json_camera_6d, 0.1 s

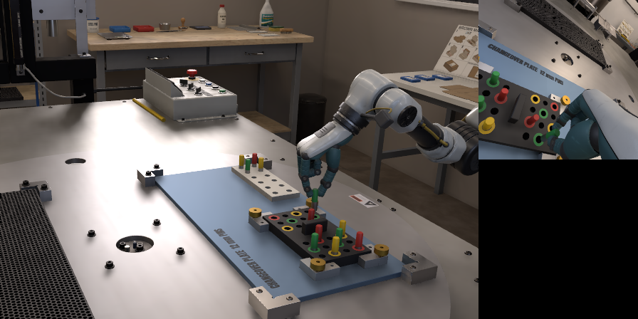R 151 61 1189, -4 94 33, -98 3 -20, 0, tips 15 36 124, 16 58 125, 7 45 63, -10 42 56, -22 42 51. Base. Camera 533, 4 -94 -33
{"arm": {"position": [0.151, 0.061, 1.189], "rotation": [0.194, 0.332, -0.923, -0.980, 0.025, -0.197], "gripper": 0.000, "thumb": [0.015, 0.036, 0.124], "index": [0.016, 0.058, 0.125], "middle": [0.007, 0.045, 0.063], "ring": [-0.010, 0.042, 0.056], "little": [-0.022, 0.042, 0.051]}, "base": [0.000, 0.000, 0.000]}

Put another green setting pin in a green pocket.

{"arm": {"position": [0.151, 0.070, 1.190], "rotation": [0.195, 0.330, -0.923, -0.980, 0.027, -0.198], "gripper": 0.000, "thumb": [0.016, 0.047, 0.121], "index": [0.018, 0.046, 0.122], "middle": [0.007, 0.044, 0.063], "ring": [-0.011, 0.043, 0.056], "little": [-0.021, 0.041, 0.051]}, "base": [0.000, 0.000, 0.000]}
